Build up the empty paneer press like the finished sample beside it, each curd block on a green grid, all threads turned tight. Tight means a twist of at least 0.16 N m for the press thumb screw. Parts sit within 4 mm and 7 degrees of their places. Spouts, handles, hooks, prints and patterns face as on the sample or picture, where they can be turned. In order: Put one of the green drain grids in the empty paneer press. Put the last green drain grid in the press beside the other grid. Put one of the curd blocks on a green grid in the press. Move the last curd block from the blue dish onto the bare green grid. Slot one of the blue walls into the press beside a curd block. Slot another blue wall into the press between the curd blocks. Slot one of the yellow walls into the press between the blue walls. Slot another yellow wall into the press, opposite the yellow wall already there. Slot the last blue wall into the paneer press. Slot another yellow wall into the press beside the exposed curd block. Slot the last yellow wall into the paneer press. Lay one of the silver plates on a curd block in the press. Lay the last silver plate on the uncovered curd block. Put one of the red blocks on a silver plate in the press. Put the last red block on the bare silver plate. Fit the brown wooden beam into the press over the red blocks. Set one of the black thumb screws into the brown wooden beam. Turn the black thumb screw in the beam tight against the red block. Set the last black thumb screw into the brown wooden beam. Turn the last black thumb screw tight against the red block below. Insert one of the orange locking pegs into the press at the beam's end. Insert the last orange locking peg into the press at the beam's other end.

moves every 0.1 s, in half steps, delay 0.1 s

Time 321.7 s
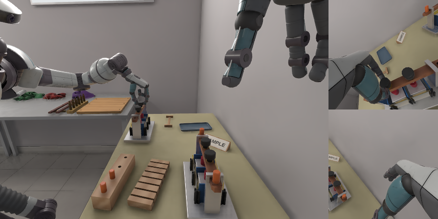C519 R539507314501600500593499536119t521486652i530630654m506630655e415477253 L465572498499600502401499512014t522466653i523418654m509446580e349549564

L503498499497590498500
L503498499498592499500
L502500497497594501500
L502500497499600502500
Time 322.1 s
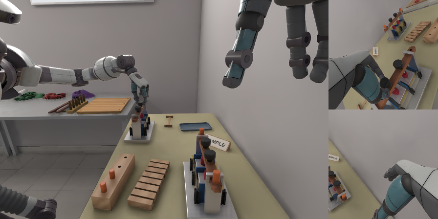C519 R539508314501600500593499536119t521486652i530630654m506630655e415477254 L466571498501600501427500568015t522466653i523418654m509444578e352546564

L500500496499604502500e583510471
L501498494499610502500
L498498495501614503500t500492498i501508498
L498500495501618503500t500498500i500502500e611498449
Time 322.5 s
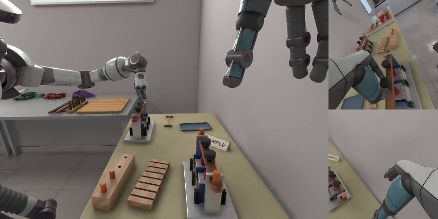C519 R539508314501600500593499536119t521486652i530630654m506630655e415477254 L466571497502600500490501600015t522466653i523418654m509444578e369549557

L497498496503604502500t500501500i500499500e594474458
L498498499503562502500e555464480
L495498504503510504500i500499500e504470505
L494500506501450503500t500501500i500499500
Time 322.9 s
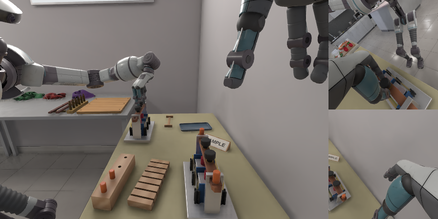C519 R539508313501600500593500536119t521486652i530630654m506630655e415477254 L466571497501600500545500589018t522468653i523416655m509444578e380544553

L497500505500408500500t500504500i500497500
L498500503500388500500t500504500i499496500
L499498502498388499500
L500498500497394496500i500499500m500500502
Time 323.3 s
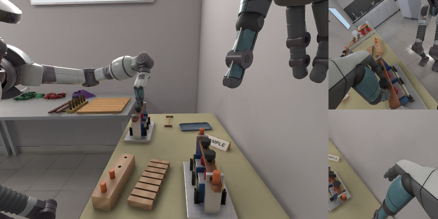C519 R539507314501600500593499537119t521486652i530630654m506630655e415477253 L465572498499600501487499599023t522472653i522413655m509444578e363544561

L500498500497398496500m500501507
L500498500497404496500i500499500m500502509
L499500502499408497500m500501509
L498500499499410497500m500500507
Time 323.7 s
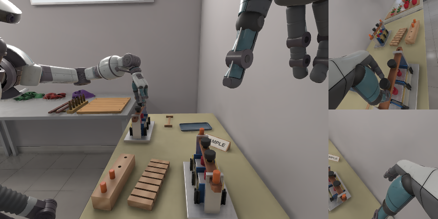C519 R539508314501600500593499536119t521486652i530630654m506630655e415477253 L465571498499600500427499568023t522472653i522412655m509446586e349542565

L499498497499410497500m500500503e482528499
L499498497499408497500m500500503e508570482
L500502500501404498500e531576474
L502500501501400498500
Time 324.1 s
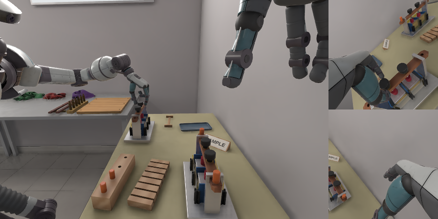C519 R539508314501600500593499536119t521486652i530630654m506630655e415477253 L465572498499600500402499520023t522472653i522411655m509446591e348548564

L500500500503394499500t500497500i500503500
L500498500503388499500t500494500i501507500
L501498498503408499500t500491500i501510500
L502498497504450500500t500497500i501511500
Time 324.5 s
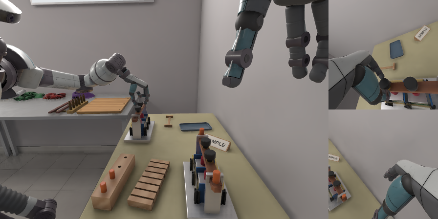C519 R539508314501600500593499536119t521486652i530630654m506630655e415477254 L465572498500600498418499443018t521469653i523416655m509446592e364557556

L500498500504484500500i500501499
Lt502494498i500505498m500500497
Lt503487497i501508497m500501496
Lt502487497i501510497
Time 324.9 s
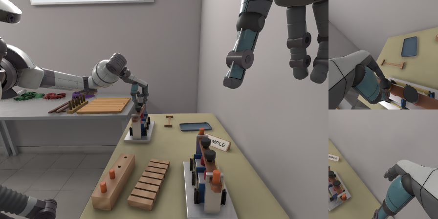C519 R539508314501600500593499536119t521486652i530630654m506630655e415477253 L465572498501600500426500433016t521468653i523418655m509446591e367558555

L501500498t502487497i502512497m500500496
L501500498500524500500m500500496e476488514
L502500501500566500500m500500496
L501500503500598500500m500500496
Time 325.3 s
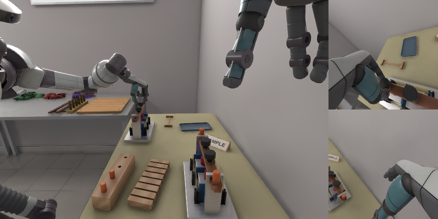C519 R539508313501600500593499536119t521486652i530630654m506630655e415477253 L465572498500600501419500441014t521467653i523419654m509446586e362556558

L501500503498608499500e411470537
L503500502498606499500m500500496e427464533
L503498502497600498500
L503498499496594500500
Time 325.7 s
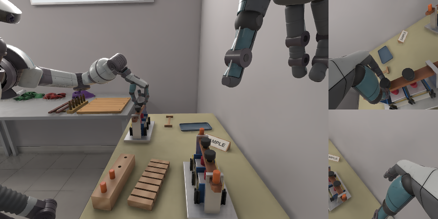C519 R539507314501600500593499536119t521486652i530630654m506630655e415477253 L465572498500600502400499509014t522467653i523419654m509446581e349550564

L503500499496592500500m500498498
L503500499498592499500
L503500499498596499500
L502498497499600502500
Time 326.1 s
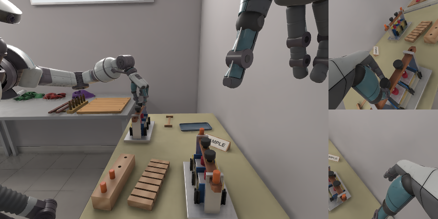C519 R539508314501600500593499536119t521486652i530630654m506630655e415477253 L465572498500600501420500560015t522467653i523418654m509445579e350550563

L502498497499604502500
L500500496499608502500e593490469
L499500497501610503500t499491498i501509498
L497498496503612504500t500497499i500503499
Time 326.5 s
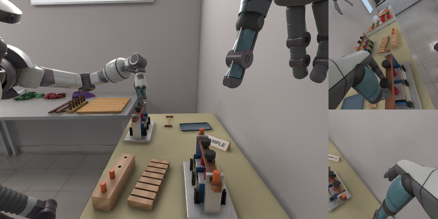C519 R539508314501600500593499536119t521486652i530630654m506630655e415477254 L466572497502600500479500598015t522467653i523418654m509444579e364552558

L498500495501606503500t500501500i500499500e597476458
L498498499501570503500e560464478
L498498503503522502500i500499500
L495500504503460502500t500501500i500499500e465490522
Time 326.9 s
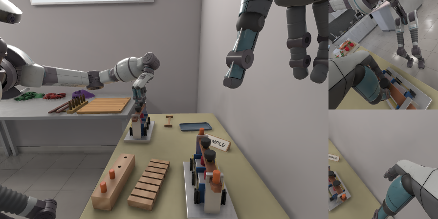C519 R539508313500600500593500536119t521486652i530630654m506630655e415477254 L465572497501600499546500589018t522469653i523417655m509444579e381547552

L496500503502414501500t500503500i500497500
L498498503498390499500t501504500
L499500502498388499500t500503500i499497500m500500501
L501498503499390497500m500501507
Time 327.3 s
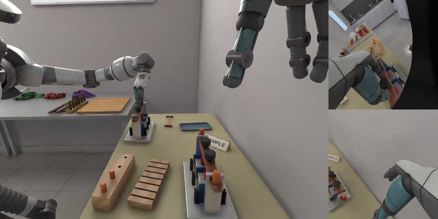C519 R539508314501600500593499537119t521486652i530630654m506630655e415477253 L465572497500600501491499600022t522472653i523414655m509444579e364547560

L500500500499394497500m500500507
L500498500497398496500t499500500i500499500m500500507
L497500501497406496500i500499500m500500507
L497500501497410496500m500502505
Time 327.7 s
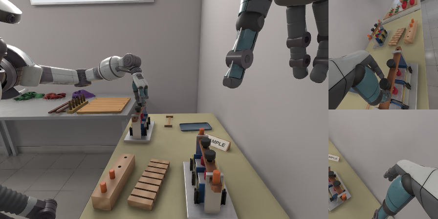C519 R539508314501600500593499536119t521486652i530630654m506630655e415477253 L465572498499600501428499569024t522473653i522412655m509445587e350545565

L498500499499408497500m500501504e480530498
L501498498500406496500m500500502e510572478
L501500498501402498500e533578470
L502500501501398498500
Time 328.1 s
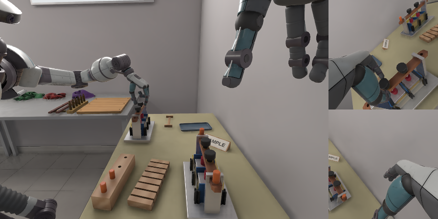C519 R539508314501600500593499536119t521486652i530630654m506630655e415477253 L465572498500600500401500513023t521473653i522411655m509446592e350554562

L500500500501392498500t500497500i500503500
L498500499503388499500t500494500i501506500
L501498498503408499500t500491500i501509500
L502498497504450500500t500490500i501511500
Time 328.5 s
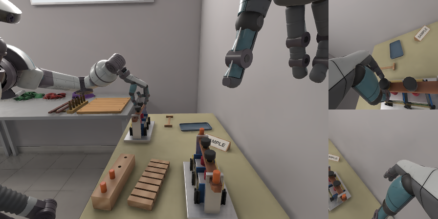C519 R539508314501600500593499536119t521486652i530630654m506630655e415477254 L464572498500600498418499443018t521469653i523415655m509446592e365560555

L501498498t501500500i500501500
Lt502495498i501505498m500500498
L499500502t502490497i501510496m500501496
Lt502489497
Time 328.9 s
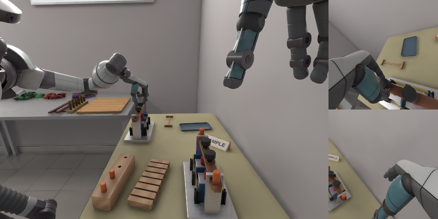C519 R539508314501600500593499536119t521486652i530630654m506630655e415477253 L465572498500600500426500433016t521468653i523418655m509446591e367561554

Lt502487497i502512497m500500496
Lm500500496
L500500500500532500500m500500496
L500500500500574500500m500500496e427478537
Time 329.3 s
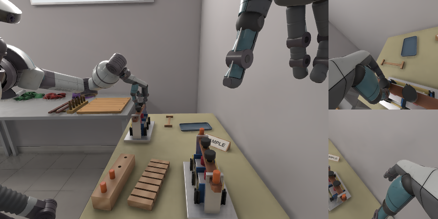C519 R539508314501600500593499536119t521486652i530630654m506630655e415477253 L465572498500600500426500433014t521467653i523418654m509446586e367561554

L499500502500604500500
L501498503498612499500m500500496e411468540
L501500503497608498500e430466532
L502498501497602498500e454456525
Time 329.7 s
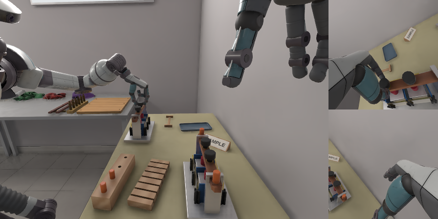C519 R539507314501600500593499536119t521486652i530630654m506630655e415477253 L465572498499600502400499497014t522467653i524418654m509446581e350554562

L503498499496598500500m500498498e474446522
L502498501496594500500
L501498503497592501500
L501500498497596501500
